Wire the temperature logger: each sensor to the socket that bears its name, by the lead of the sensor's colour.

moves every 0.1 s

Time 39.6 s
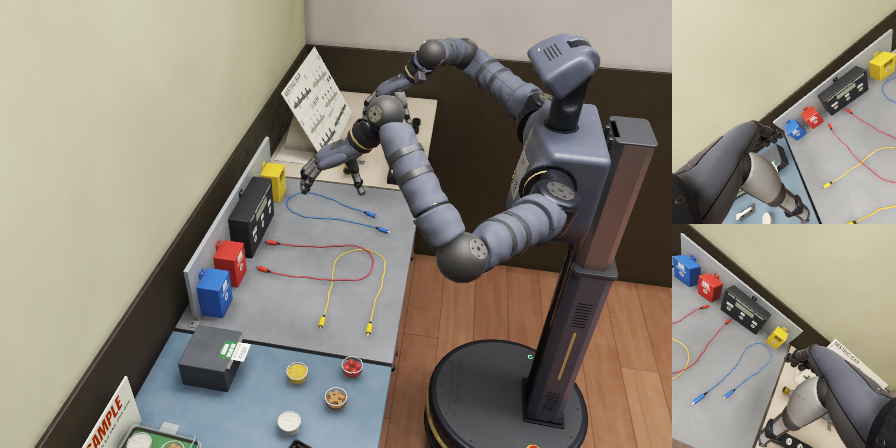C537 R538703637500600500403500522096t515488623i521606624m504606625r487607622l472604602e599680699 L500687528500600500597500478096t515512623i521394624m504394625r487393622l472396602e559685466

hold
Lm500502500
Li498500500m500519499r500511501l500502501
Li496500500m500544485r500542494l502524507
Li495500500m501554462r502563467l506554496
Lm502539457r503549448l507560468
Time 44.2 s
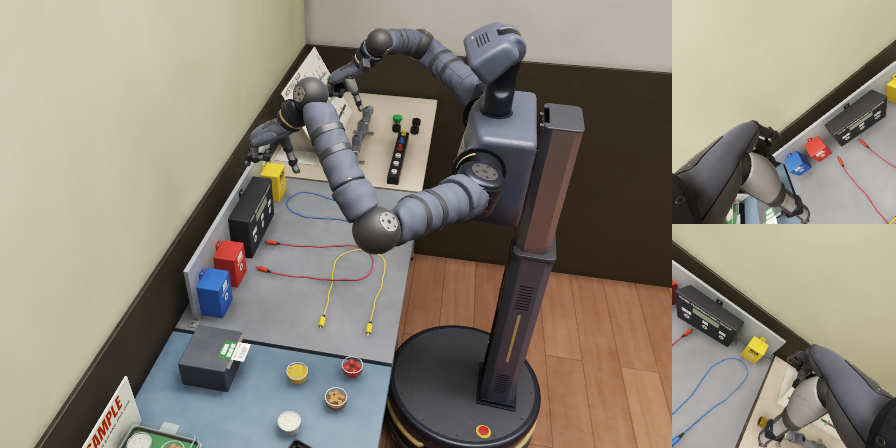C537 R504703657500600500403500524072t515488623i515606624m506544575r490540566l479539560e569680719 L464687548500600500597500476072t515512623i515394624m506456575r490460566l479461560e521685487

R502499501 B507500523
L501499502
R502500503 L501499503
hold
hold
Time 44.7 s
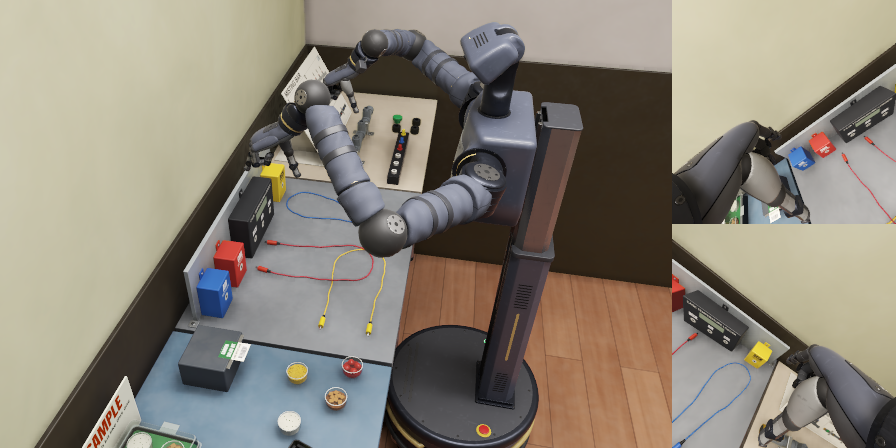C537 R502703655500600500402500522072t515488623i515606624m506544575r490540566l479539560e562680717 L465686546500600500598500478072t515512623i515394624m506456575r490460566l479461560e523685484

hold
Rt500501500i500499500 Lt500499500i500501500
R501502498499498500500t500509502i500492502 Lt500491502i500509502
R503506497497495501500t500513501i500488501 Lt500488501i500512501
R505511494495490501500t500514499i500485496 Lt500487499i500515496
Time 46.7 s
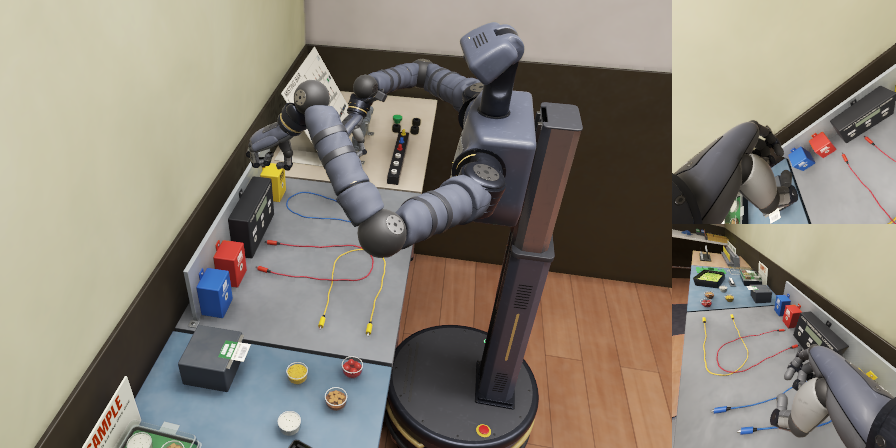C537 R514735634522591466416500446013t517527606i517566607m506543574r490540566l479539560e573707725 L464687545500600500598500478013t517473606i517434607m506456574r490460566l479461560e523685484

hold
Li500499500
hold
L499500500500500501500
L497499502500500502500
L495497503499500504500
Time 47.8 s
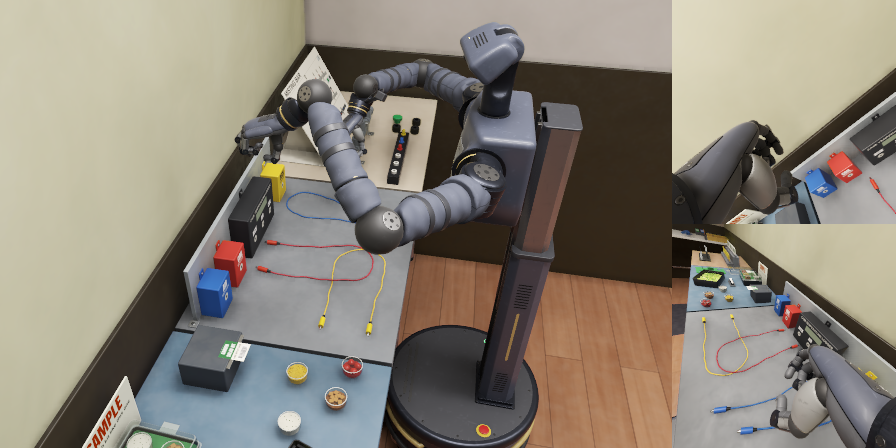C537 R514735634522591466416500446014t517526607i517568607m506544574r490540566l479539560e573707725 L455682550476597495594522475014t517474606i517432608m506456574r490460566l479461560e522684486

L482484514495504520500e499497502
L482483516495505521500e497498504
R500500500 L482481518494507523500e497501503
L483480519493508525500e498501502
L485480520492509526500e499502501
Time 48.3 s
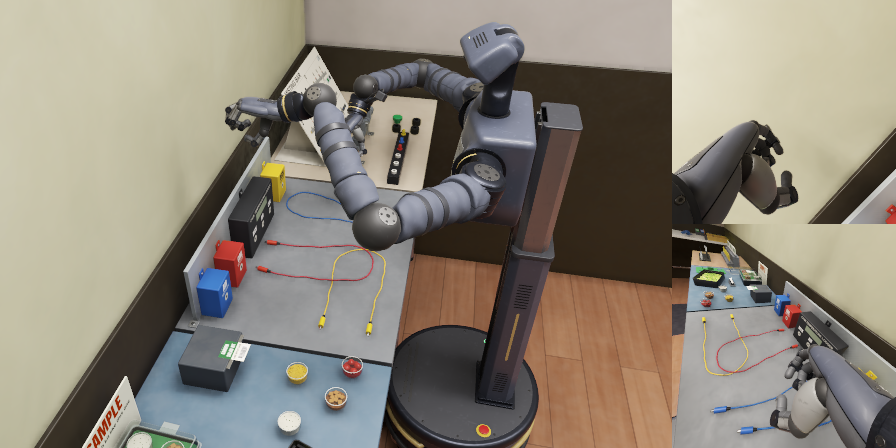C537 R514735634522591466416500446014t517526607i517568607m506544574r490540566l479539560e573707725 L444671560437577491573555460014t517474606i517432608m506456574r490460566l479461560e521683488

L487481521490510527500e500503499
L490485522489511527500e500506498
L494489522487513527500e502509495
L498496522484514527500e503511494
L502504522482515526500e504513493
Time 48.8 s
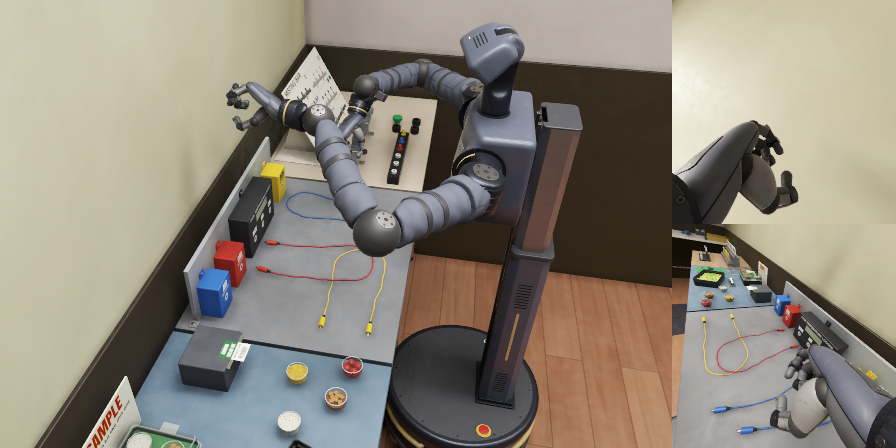C537 R514735634522591466416500446014t517526607i517568607m506544574r490540566l479539560e573707725 L439664572406535496528567432014t517474606i517432608m506456574r490460566l479461560e521686487

L506512524480517525500e505514492
L511521525477518524500e506516491
L517530527474519524500e506514492
L522538529471521524500e505513494
L528545531468522523500e504513495
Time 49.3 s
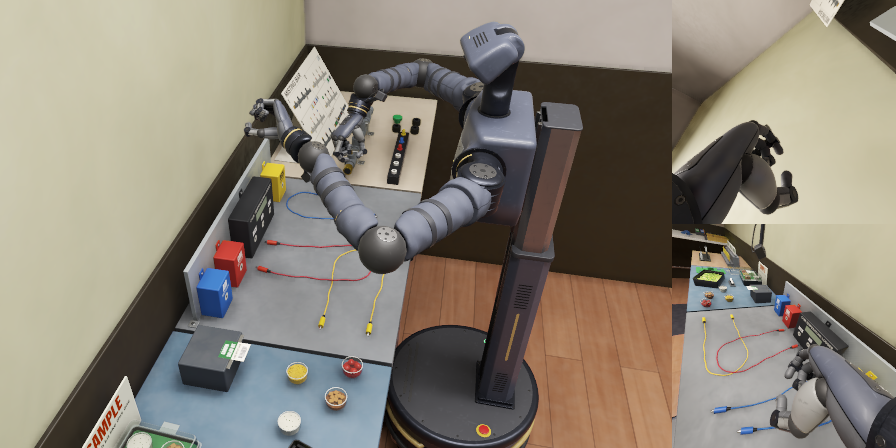C537 R514735634522591466416500446014t517526607i517568607m506544574r490540566l479539560e573707725 L448678588403495525475528407014t517474606i517432608m506456574r490460566l479461560e524694483

L532550531466523523500e501513498
Re500499500 L534553530465524525500e499509501
L535556528464526527500e496506503
Re500500500 L535561524461527528500e493507507
Re500499500 L531560518462526529500e491507510
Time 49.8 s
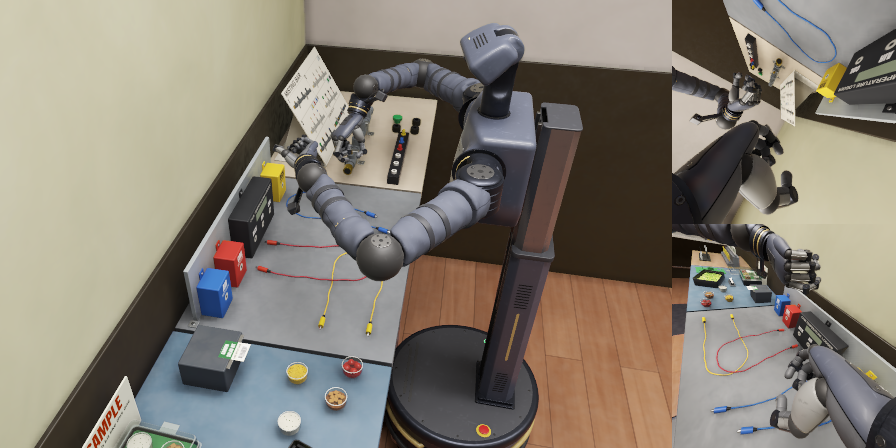C537 R514735634522591466416500446014t517526607i517568607m506544574r490540566l479539560e573707725 L468708604433485573442448437014t517474606i517432608m506456574r490460566l479461560e523699483

Re500498500 L524559511463526529500e489505512
L518558504462526529500e488504514
L511556497462525529500e487504516
L504552491463524527500e487505517
L497547485464522525500e488505516
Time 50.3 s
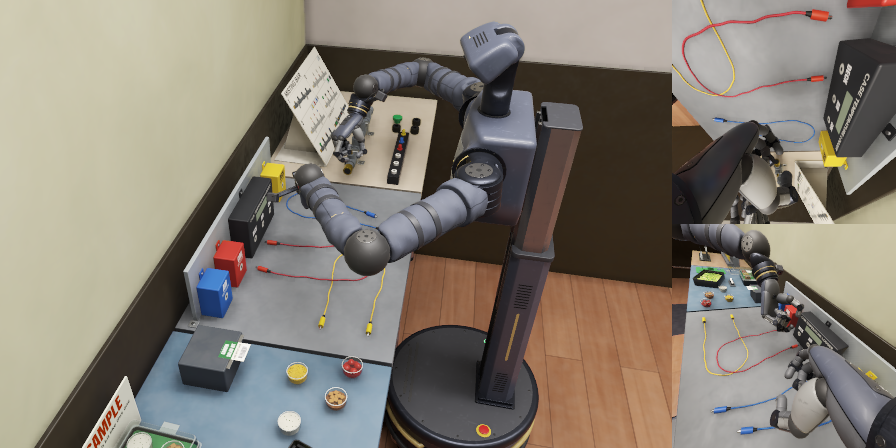C537 R514735634522591466416500446014t517526607i517568607m506544574r490540566l479539560e573706725 L476739604474520595473405513014t517474606i517432608m506456574r490460566l479461560e517702491

L492541480465520523500e489503515
L487535476465517522500e489502516
L483527474466515520500e490505516
L481520473468513518500e491504515
L480514474470510516500e492504514
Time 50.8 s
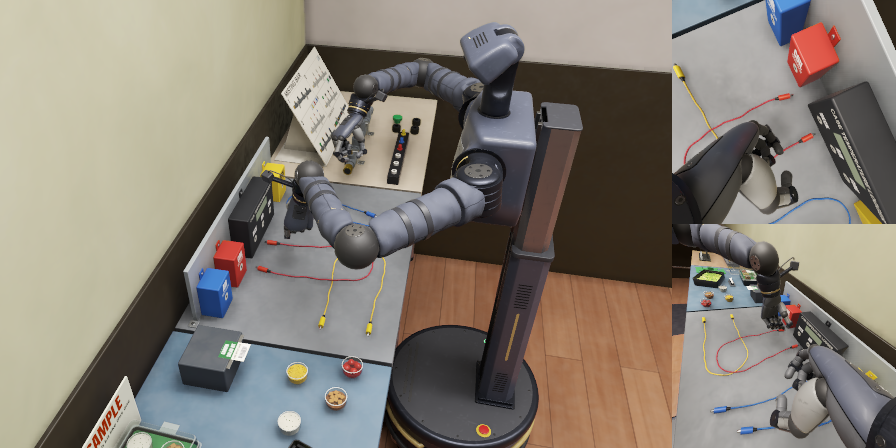C537 R514736634522591466416500446014t517526607i517568607m506544574r490540566l479539560e573707725 L468757590484567573520430569014t517474606i517432608m506456574r490460566l479461560e512705498

L480508475472508514500e492504515
L482503476474506512500e493504514
L483499478476505511500e494503512
L485495481479503510500e495502510
L488494484481502509500e495503511
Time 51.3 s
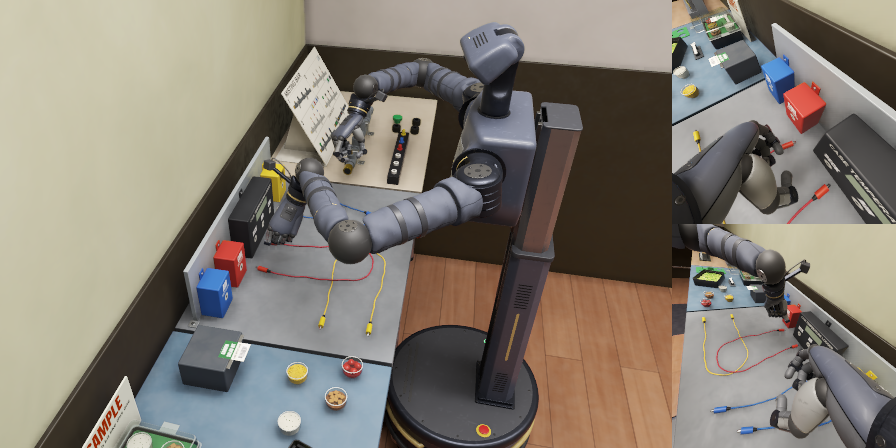C537 R514736634522591466416500446014t517526607i517568607m506544574r490540566l479539560e573707725 L458758576473588540539472588014t517474606i517432608m506456574r490460566l479461560e508707505

L490493486484501508500e496504510
L492493488487500506500e497504508
L494494490489500505500e498502505
L496496493491500504500e498501505
L497497496494500503500e498501505
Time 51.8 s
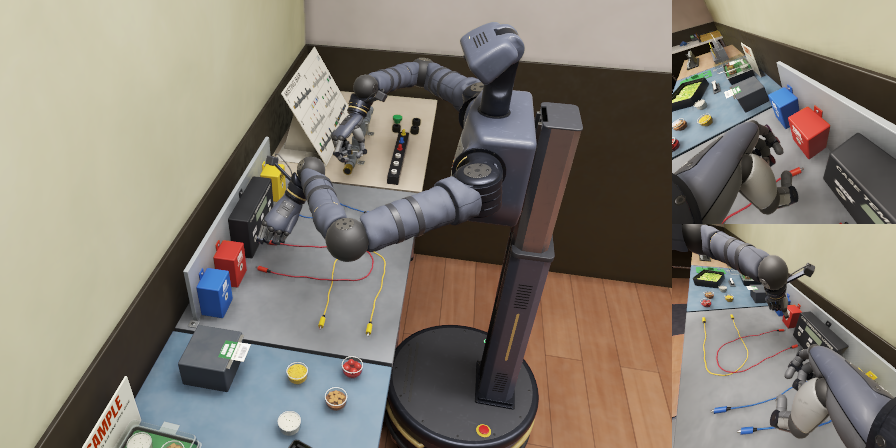C537 R514735634522591466416500446014t517526607i517568607m506544574r490540566l479539560e573706725 L454755570465591520541496591014t517474606i517432608m506456574r490460566l479461560e507708508

L499498498
hold
L500499499
hold
hold
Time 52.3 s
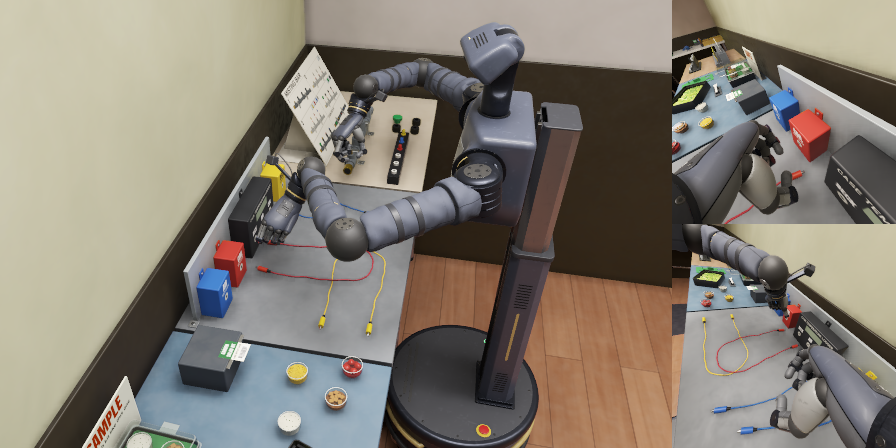C537 R514735634522591466416500446014t517526607i517568607m506544574r490540566l479539560e573707725 L454755570464591519541497591014t517474606i517432608m506456574r490460566l479461560e507708508

L500506500
L500513500e499498502
L501522500e499499502
L500528500
L500532500499500500500
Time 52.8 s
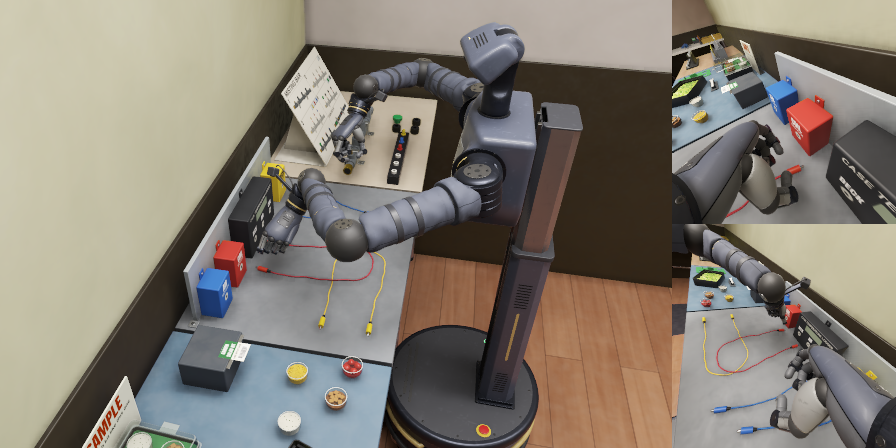C537 R514735634522591466416500446014t517526607i517568607m506544574r490540566l479539560e573707725 L454765570464591519541497591014t517474606i517432608m506456574r490460566l479461560e507709509

L500531500
L501525500
L501516500
L501508499
hold
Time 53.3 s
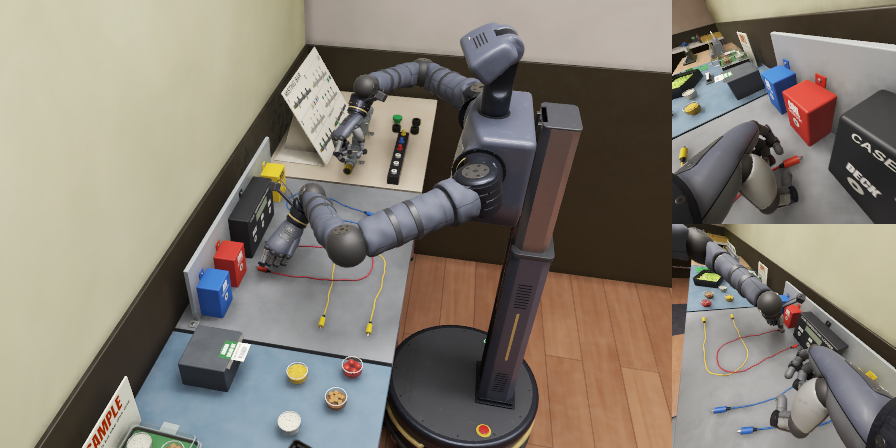C537 R514735634522591466416500446014t517526607i517568607m506544574r490540566l479539560e573707725 L454775570464591518541498591014t517474606i517432608m506456574r490460566l479461560e507714511

hold
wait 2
L498504498
L496509495501499500500
L496513494
L497515494
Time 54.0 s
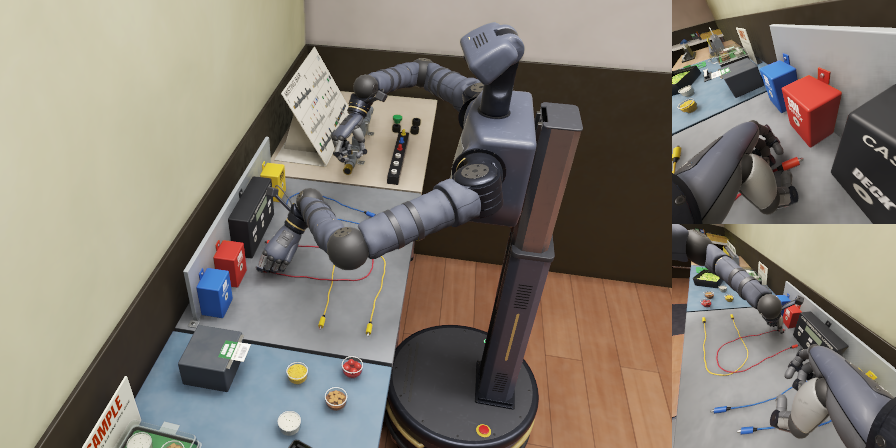C537 R514735634522591466416500446014t517526607i517568607m506544574r490540566l479539560e573707725 L453779568464591519540497592014t517474606i517432608m506456574r490460566l479461560e508716510

L499514497
L500512499
L500509500
L500507500
hold
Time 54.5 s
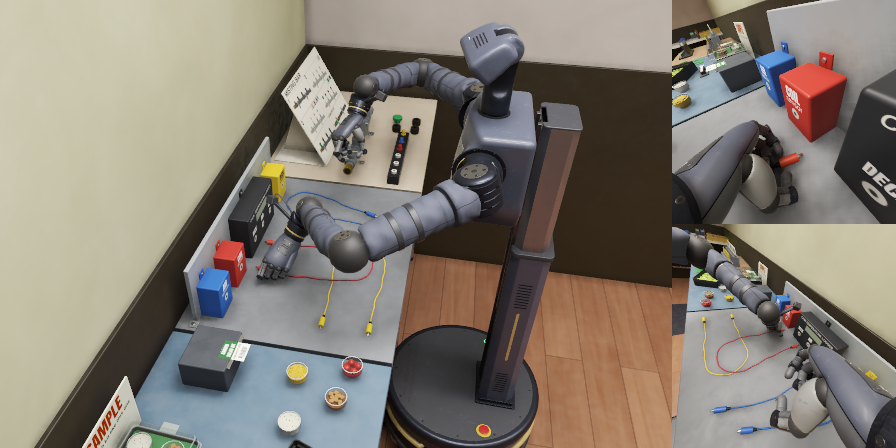C537 R514735634522591466416500446014t517526607i517568607m506544574r490540566l479539560e573707725 L452785567464591519540497592014t517474606i517432608m506456574r490460566l479461560e508718510

hold
hold
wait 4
L500501500
L500503500
hold
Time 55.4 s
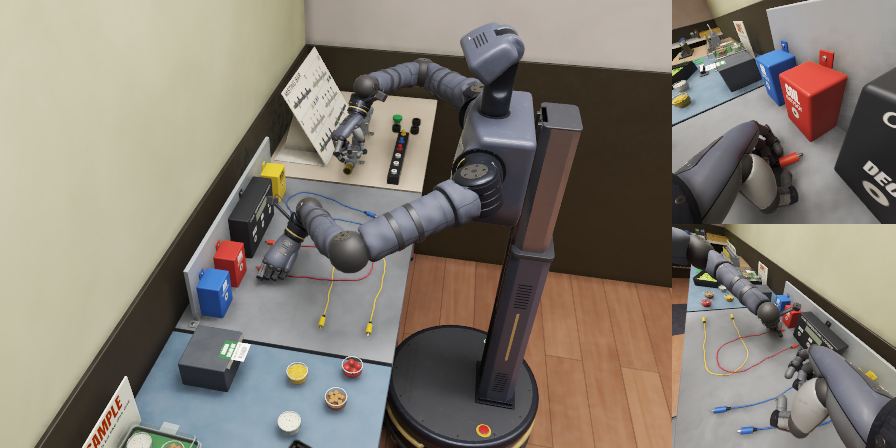C537 R514735634522591466416500446014t517526607i517568607m506544574r490540566l479539560e573707725 L452785567463591519540497592014t517474606i517433607m506456574r490460566l479461560e508719511

hold
L500501500
L500500499t500496500i500504501
Lt500495500
Li500505500
Li501505500
Lt501499500i501505500
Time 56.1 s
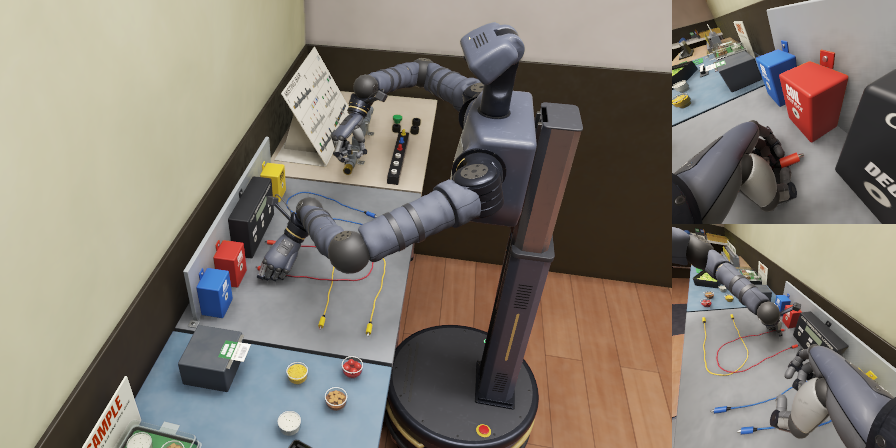C537 R514735634522591466416500446014t517526607i517568607m506544574r490540566l479539560e573707725 L452785567464591519540497592007t517469606i518438608m506456574r490460566l479461560e508719510

Lt501498500i501505500
Lt500497500i500505500
Lt500497500i500505500
Lt501494496i501506496m500500499r500500498l500500499
Lt502485491i503514490m500500497r500500497l501500497
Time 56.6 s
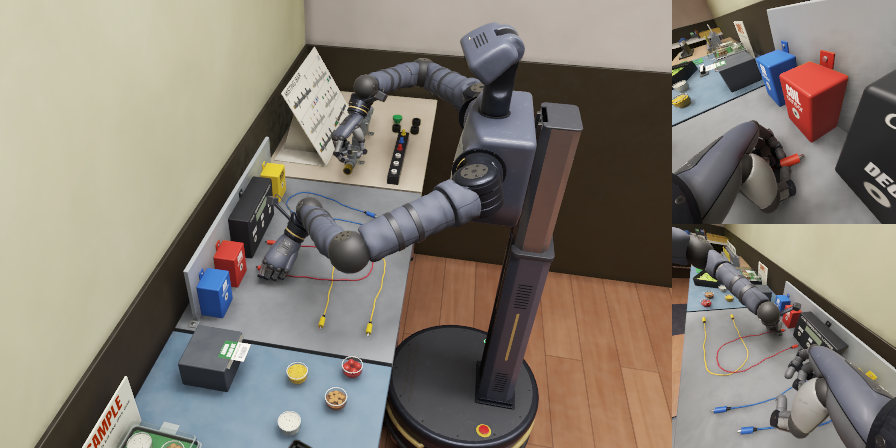C537 R514735634522591466416500446014t517526607i517568607m506544574r490540566l479539560e573707725 L452785567464591519540497592002t518467606i518443608m506456574r490460566l479461560e508719510

Lt503477485i505520484m500500497
Lt502481489i503517488m500500497r500500497l501499497
Lt501486493i502513492m500500497r500500497
Lt501491496i502510495m500500497r500500497l500500498
Lt501492496i501509495m500500497r500500497l500500498
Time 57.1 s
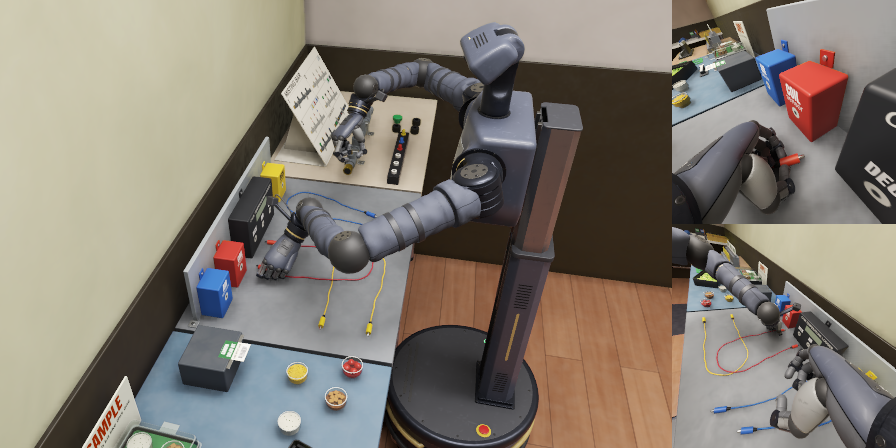C537 R514735634522591466416500446014t517526607i517568607m506544574r490540566l479539560e573707725 L452785567464591519540497592001t517465606i521443607m506456569r490460561l479460555e508719510

Lm500500497l500500498
Lt502491495m500500497r500499497l500499498
hold
L500499500m500500497l500499498
L500495500m500499498r499499498
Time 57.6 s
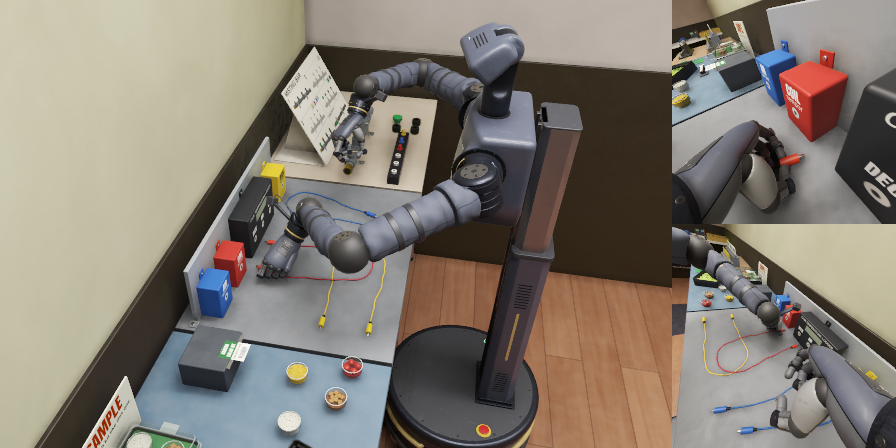C537 R514735634522591466416500446014t517526607i517568607m506544574r490540566l479539560e573707725 L452785567464591519540497592001t518466606i520443607m506456564r491459557l479459552e508719510

L501490499
L503482494499497500500
L505476488499493500500r500498499l500499499
L503479482499490500500
L500487479499488500500
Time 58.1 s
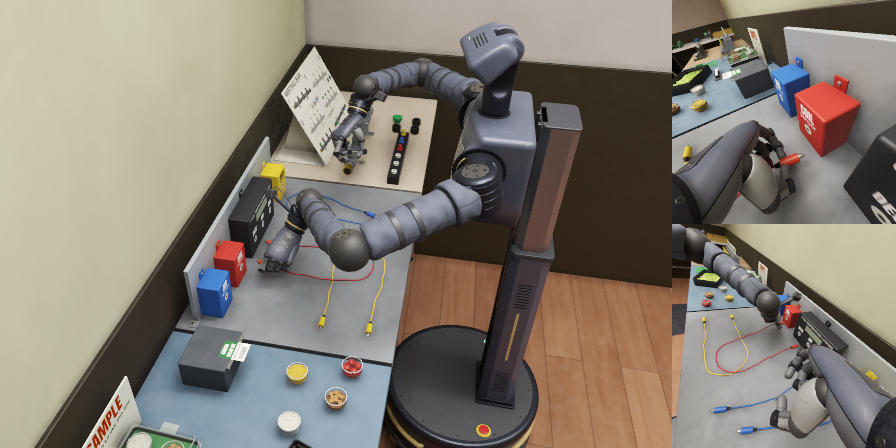C537 R514735634522591466416500446014t517526607i517568607m506544574r490540566l479539560e573707725 L453776562462591514532498595001t518466606i520443607m506455563r490457555l478458551e509715507

L497496483498490500500
L495502489499493501500
L496503495
L499501499500499500500
L500500500
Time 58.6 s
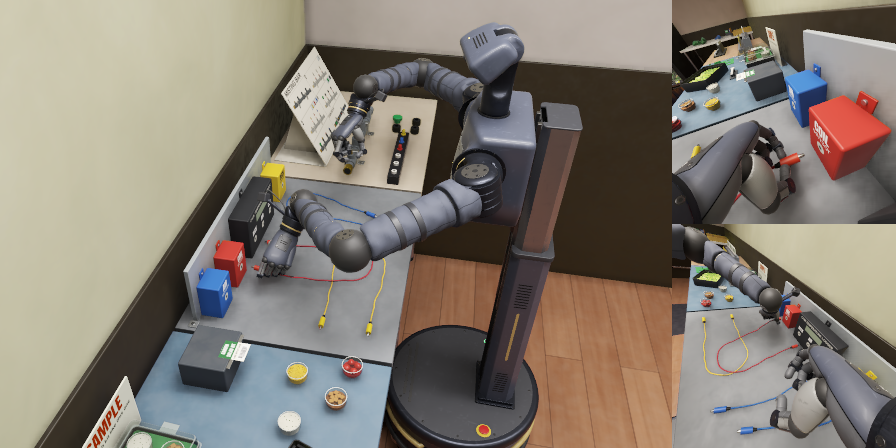C537 R514735634522591466416500446014t517526607i517568607m506544574r490540566l479539560e573707725 L452775556460591509521500598001t518466606i520443607m506455563r490457555l478458550e509715507

hold
hold
hold
L495500501499499498500
L490500502499498496500
L486500502499498495500
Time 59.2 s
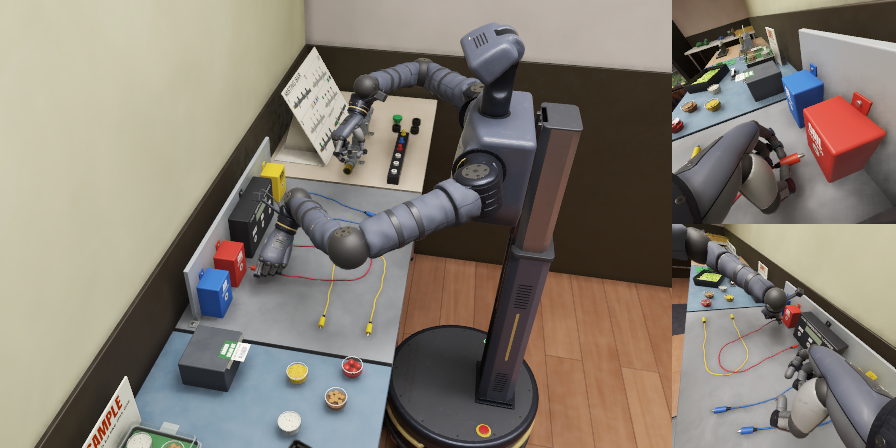C537 R514735634522591466416500446014t517526607i517568607m506544574r490540566l479539560e573707725 L449776557464593507519500598001t518466606i520443607m506455563r490457555l478458550e508715509

L486500502499498495500
L489500502
L492499502
L494499502
L494499502
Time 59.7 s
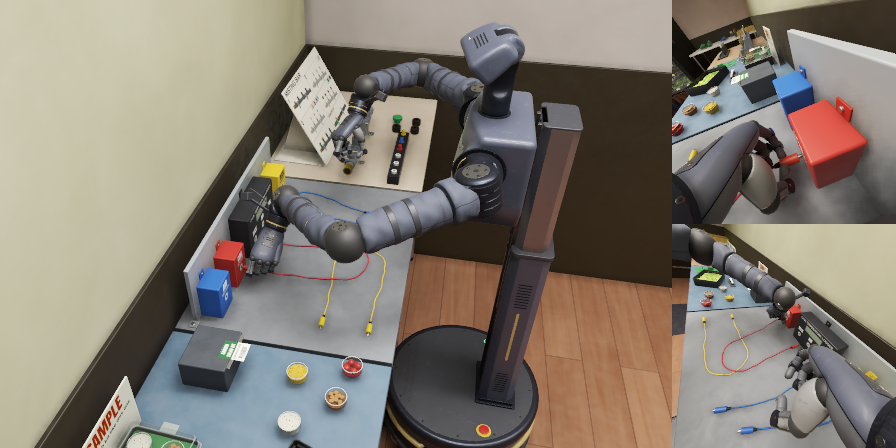C537 R514735633521591466416500446014t517526607i517568607m506544574r490540566l479539560e573707725 L445776558467594506518500598001t518465606i519443607m506455563r490457555l478458550e506714514

L494500502t502489494i501512493
L493500503t503486492i502514491
L493500504t503484491i500517488
L493498506t505483490i499519486
L493498505t507481488i503520485
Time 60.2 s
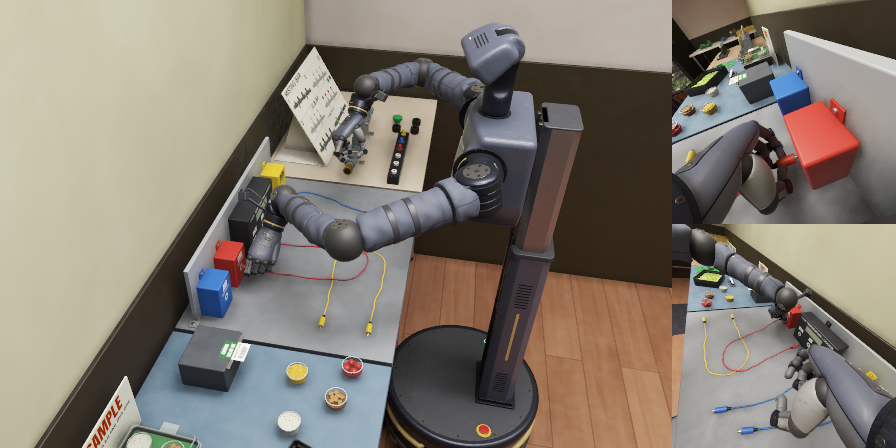C537 R514735633521591466416499446014t517526607i517568607m506544574r490540566l479539560e573707725 L443776558467594506518500598000t515464605i519443607m506455563r490457555l478458550e505714515

L492499504t507480487i504521484
L491500503i505521485
L490500504t506480488
L489500504
L489499505t505480487
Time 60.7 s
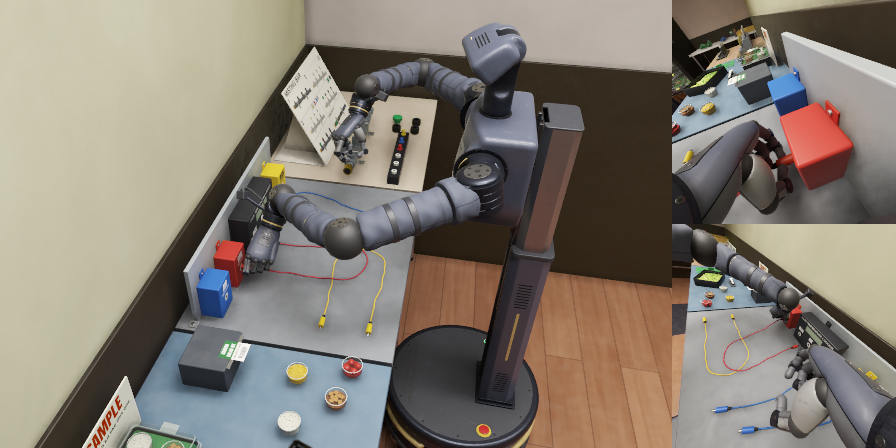C537 R514735633521591466416499446014t517526607i517568607m506544574r490540566l479539560e573707725 L442776559467594506517500599000t515464604i518442607m506455563r490457555l478458550e505714517

hold
hold
L496500503t505485491i504517489
L498500501t501495497i501507497
L500500501t500501500i500499500
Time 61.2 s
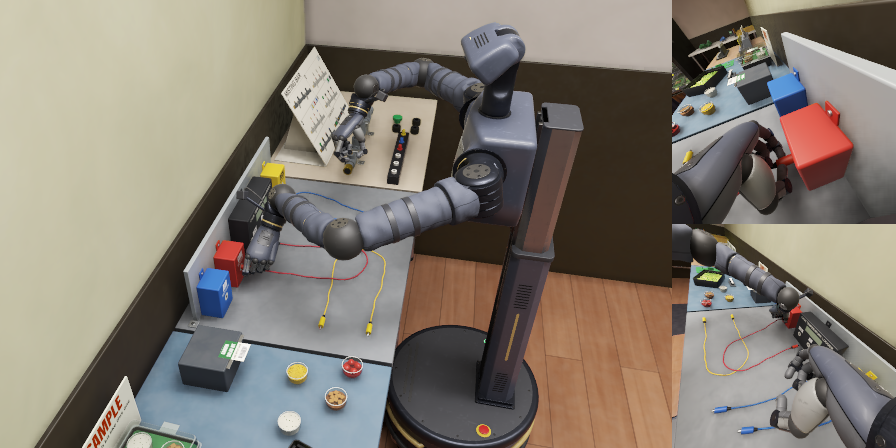C537 R514735634521591466416500446014t517526607i517568607m506544574r490540566l479539560e573707725 L442775559467594506518500598000t514464604i518441608m506455563r490457555l478458550e505714516

L500500501t500503500i500499500
Lt500504501i500498500
R500500499 L500500499t500505500i500497499
Lt501506501i499493499m500501505r500502504l500502503
Lt502504501i499494500m500502507r500501503
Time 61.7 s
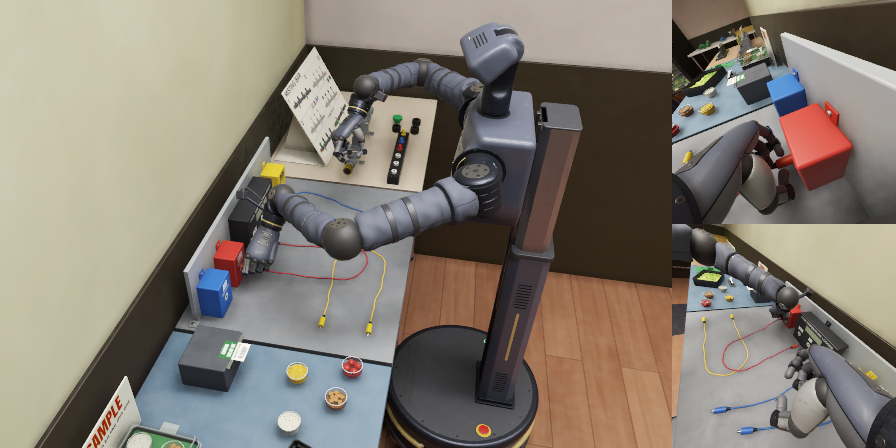C537 R514735633522591466416500446014t517526607i517568607m506544574r490540566l479539560e573707725 L441775559467594506518500598011t515471605i518435607m506456566r490458558l478459552e505714516

R500500500500499500500 L501499500t502504501m500501507r500502506l501502506
R503500502500498500500 L504493502m500500506r500501504l501501503
R506500504500496500500 L507486505t501501501
R513501508500493500500 L511479515500499501500r500500502l500500502
R518501512500491500500 L515476526501500501500m500500501r500500502e494487512
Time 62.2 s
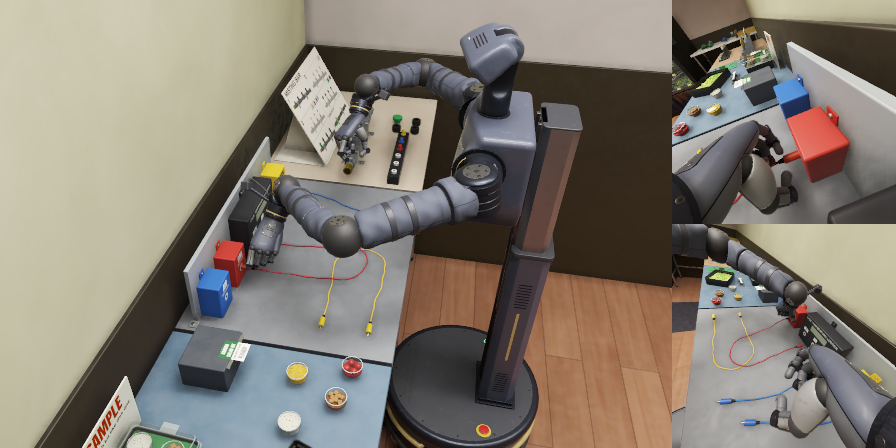C537 R518736636524591468420500439014t517526607i517568607m506544574r490540566l479539560e575707726 L445769563466594506517500598014t517474607i517432608m506457573r490459563l478461557e505712516

R523501516500489500500 L517482539501500502500r500500502e491478522
R526501518500488499500 L517493546501500502500r500500502l500500502e490483533
R527502518500488499500 L516505550501500502500r500500502e492492539
R526502517500488500500 L514513549501500502500e494500544
R524501515500489500500 L512519545501500502500e497506543
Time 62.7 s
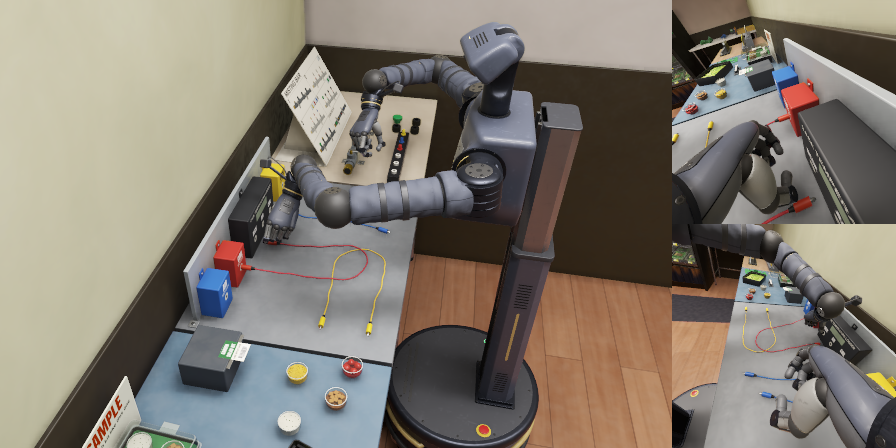C537 R532737645531591474435500424014t517526607i517568607m506544574r490540566l479539560e588706730 L454769588462592508518499598014t517473607i517432608m506457574r490459566l478461559e500706534

R521501513500490500500 L511521540501500502500l501500500e500512539
R514500509500492500500 L509518530e502512529
R508500505500494499500 L506512519501501501500e502510518
L502506509
R501500499 L500502502501500500500
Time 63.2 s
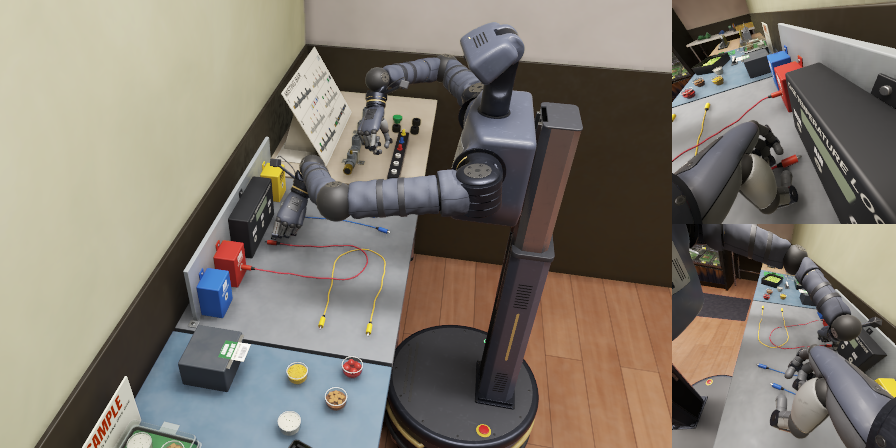C537 R537737649534591477444500417014t517526607i517568607m506544574r490540566l479539560e593706731 L457776600460591509518498598014t517473607i517432608m506457574r490459566l479461559e501711548

hold
hold
L500504497
L500509493
L499513491
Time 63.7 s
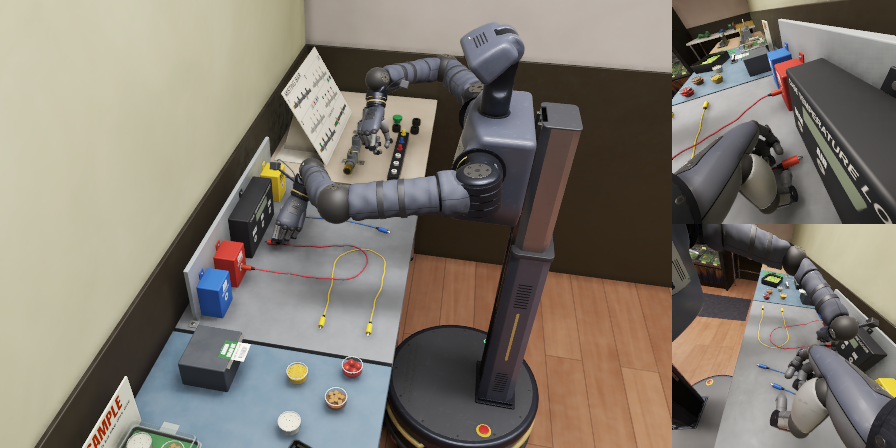C537 R538737649534591477444500417014t517526607i517568607m506544574r490540566l479539560e593706731 L457779598460591509518498598014t517473607i517432608m506457574r490459566l479461559e501712547

L499514492
R500500500 L499513496
L500511499
L500509500
L500507500
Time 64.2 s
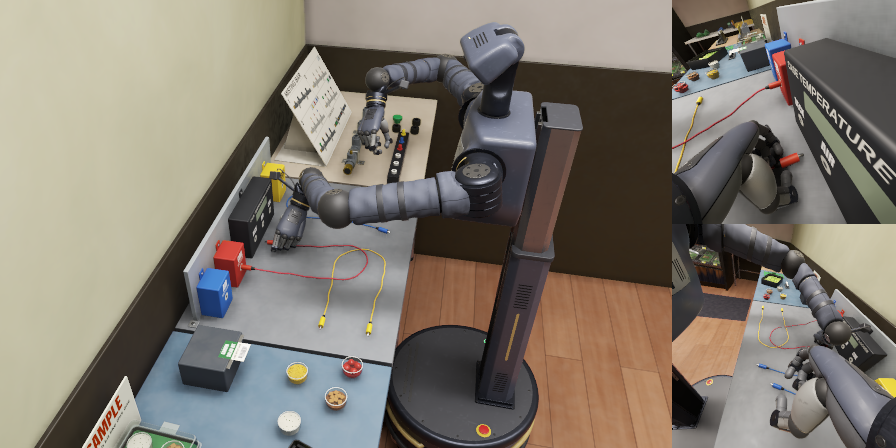C537 R538737649534591477444500417014t517526607i517568607m506544574r490540566l479539560e593706731 L457785597460591509518498598014t517473607i517432608m506457574r490459566l479461559e502715546

hold
hold
Lt500496500i500504501
Lt501495500
Li501505500
Li500505500
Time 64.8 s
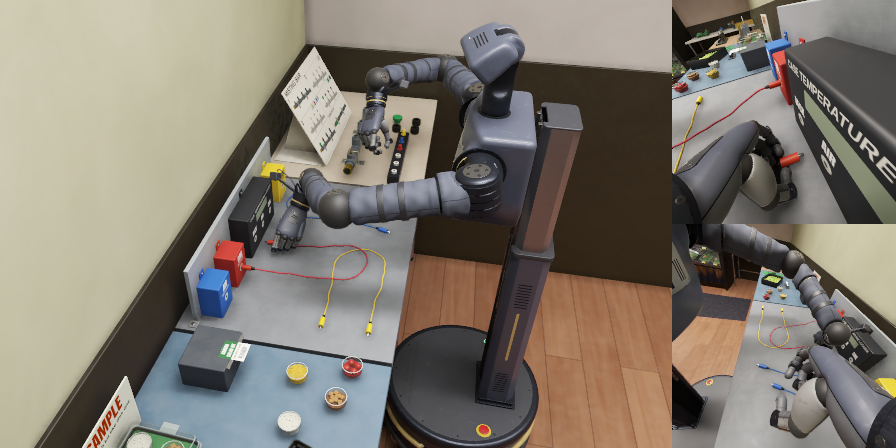C537 R538737649534591477444500417014t517526607i517568607m506544574r490540566l479539560e593706731 L457785597460591509518498598008t518469607i518436608m506457574r490459566l479461559e502715546

Lt500499500i501505500
Lt500498500i501505501
Lt500497500i501505501
Lt500498500i499500500
Lt501492495i501508495m500500499r500500499l500500499
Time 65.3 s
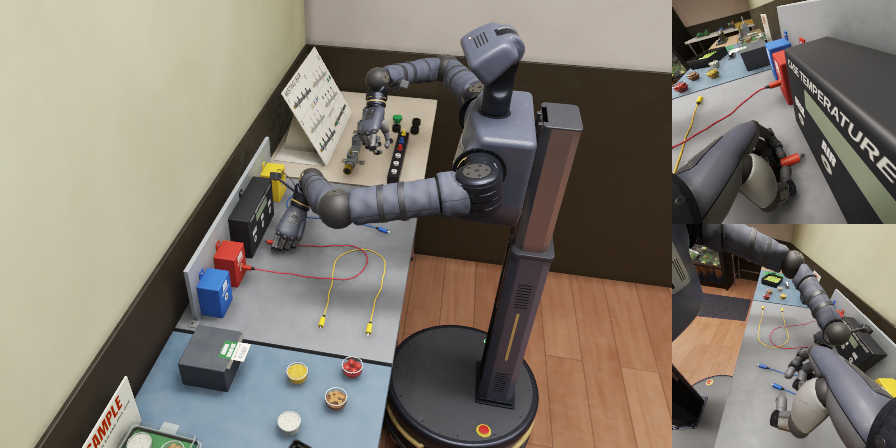C537 R538737649534591477444500417014t517526607i517568607m506544574r490540566l479539560e593706731 L457785597460591509518498598003t518467607i519442608m506457574r490459566l479461559e502715546

Lt502483490i503516489m500500497r500500497l500500497
Lt502481488i504519487
Lt501486492i503515491m500500497r500500497l501500497
Lt501490495i502511494m500500497r500500497
Lt501492496i502510495m500500497l501499498
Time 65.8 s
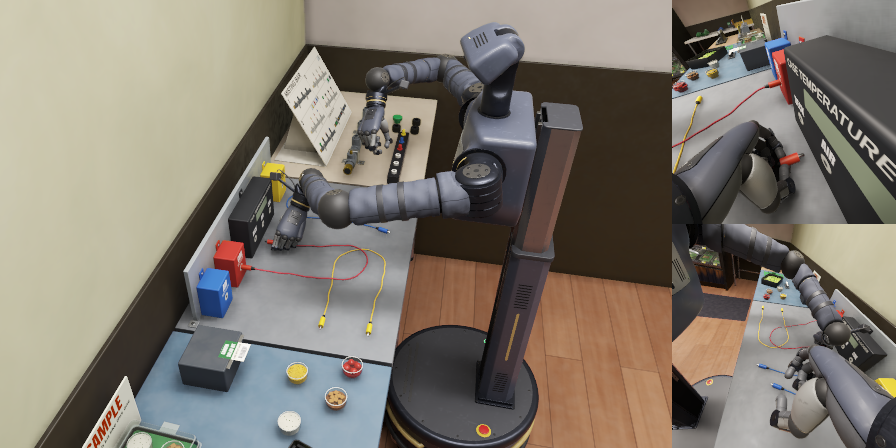C537 R538737649534591477444500417014t517526607i517568607m506544574r490540566l479539560e593706731 L457785597460591510518497598000t518465606i519443607m506457570r490459561l479461556e502715546

Lm500500497r500500497l500500498
Lm500500497l500500498
Lt501491495m500500497r500499497l500500498
L500497500
L501493500m500499498r499499498l500499498
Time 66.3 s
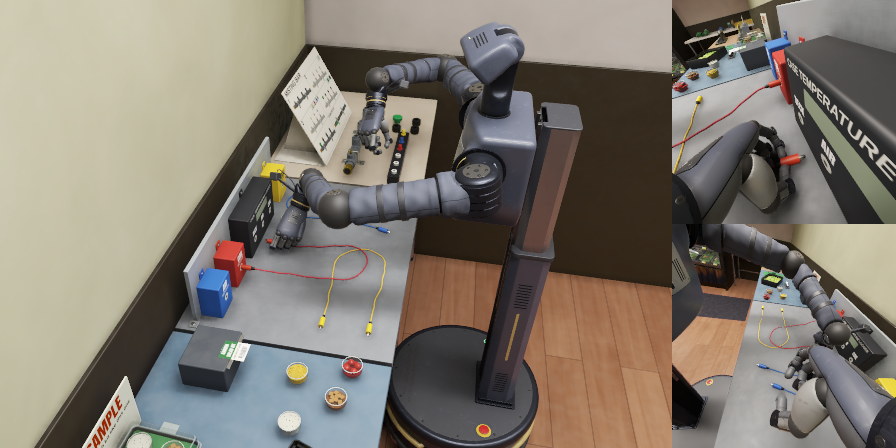C537 R538737649534591477444500417014t517526607i517568607m506544574r490540566l479539560e593706731 L457785597460591510518497598001t518466606i521443607m506457565r491459558l479460552e502715546

L503485503501500500500
L505479508502500500500
L510476515503500499500m500499499r500499499l500499499
L515478523503501499500
L517486530503502499500
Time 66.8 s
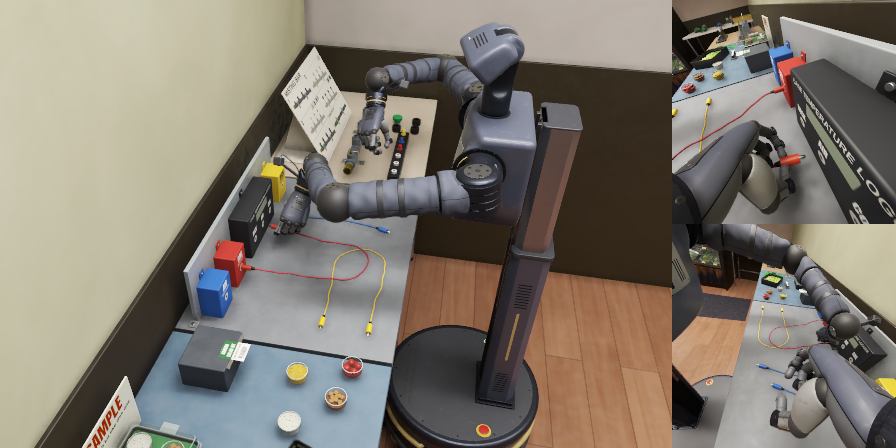C537 R538737649534591477444500417014t517526607i517568607m506544574r490540566l479539560e593706731 L461774603461591513518493598002t518466606i521443607m506455563r490458556l478458551e501710548

L516495535504502500500
L512502535504501499500
L507506532504501499500
L501506523503501500500
L499505513502501500500
